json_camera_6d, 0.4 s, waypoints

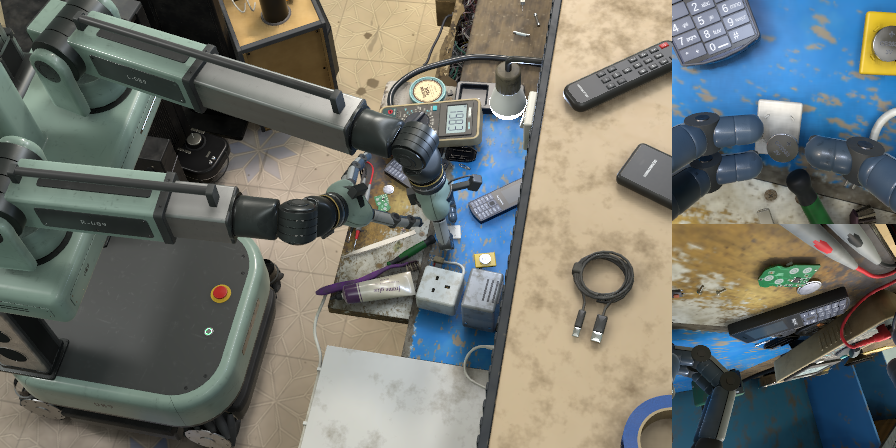R 91 -57 1883, 62 -22 75, -62 -73 30, 126, tips 0 -75 146, 12 74 147, -12 74 147. L 196 12 1875, 30 55 78, 2 81 -58, 23, tips 0 20 129, 12 -19 131, -12 -19 131. Camera 1614, -13 -53 -84
{"right": {"position": [0.091, -0.057, 1.883], "rotation": [-0.481, 0.649, 0.590, -0.619, -0.728, 0.295], "gripper": 0.126, "thumb": [0.000, -0.075, 0.146], "index": [0.012, 0.074, 0.147], "middle": [-0.012, 0.074, 0.147]}, "left": {"position": [0.196, 0.012, 1.875], "rotation": [0.955, -0.184, -0.231, 0.016, 0.814, -0.581], "gripper": 0.023, "thumb": [0.000, 0.020, 0.129], "index": [0.012, -0.019, 0.131], "middle": [-0.012, -0.019, 0.131]}}

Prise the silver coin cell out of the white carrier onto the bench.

{"right": {"position": [0.091, -0.057, 1.883], "rotation": [-0.481, 0.649, 0.590, -0.619, -0.728, 0.296], "gripper": 0.126, "thumb": [0.000, -0.074, 0.146], "index": [0.012, 0.074, 0.147], "middle": [-0.012, 0.074, 0.147]}, "left": {"position": [0.197, 0.016, 1.882], "rotation": [0.954, -0.202, -0.221, 0.037, 0.812, -0.583], "gripper": 0.023, "thumb": [0.000, 0.020, 0.130], "index": [0.012, -0.019, 0.131], "middle": [-0.012, -0.020, 0.131]}}
